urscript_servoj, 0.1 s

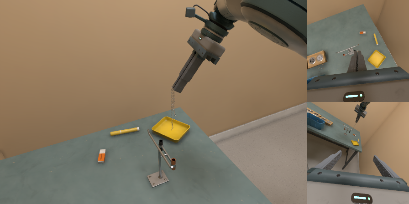R joints 57 29 -23 110 -82 78 -44, 593 -40 1176, 11 92 -37, 91 5 40, 128. L joints -18 127 15 107 -88 87 114, 508 607 1147, 4 53 -85, 100 -8 -1, 3. Torso joints 681. Camera -60 816 1493, 81 -19 -55, -25 -97 -5
servoj([0.9990, 0.4999, -0.4091, 1.9170, -1.4393, 1.3654, -0.7686]) # right
rq_move(0) # right
servoj([-0.3083, 2.2166, 0.2641, 1.8728, -1.5303, 1.5208, 1.9878]) # left
rq_move(248) # left
set_torso([0.681])

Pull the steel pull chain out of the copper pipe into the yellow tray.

servoj([0.9958, 0.5002, -0.4083, 1.9178, -1.4388, 1.3644, -0.7709]) # right
servoj([-0.4854, 2.2599, 0.3547, 1.8056, -1.5750, 1.4177, 1.9668]) # left
rq_move(254) # left
set_torso([0.682])
